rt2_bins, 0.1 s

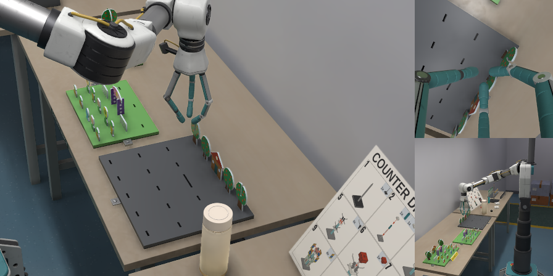R 617 -222 116, 0 0 -100, 100 -9 0, 19, tips 0 -16 199, 14 8 199, -14 8 199. Base. Camera -99 -1442 1124, 43 67 -60, 86 -50 5

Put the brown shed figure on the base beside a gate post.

0 134 110 123 128 128 128 227 128 128 128 128 128 128 128 128 128 128 128 128
